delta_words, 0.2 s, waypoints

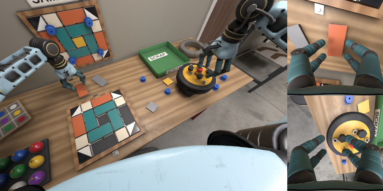R 278 312 331, -1 100 1, -25 -1 97, 42, tips 19 -29 131, 19 29 131, -19 29 131, -19 -29 131. L -377 456 369, 1 100 0, -77 0 -64, 42, tips 18 29 131, 19 -29 131, -19 -29 131, -19 30 132. Base. Head -14 57. Camera 532, 0 84 54, 100 0 0

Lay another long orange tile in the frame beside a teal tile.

R right 0 close 1t500500500i500500500m500500500r500499500 L left 5 down 2 away 3 cw 3 open 1t500500500i500500500m500499501r500501500 B500500500 E501500
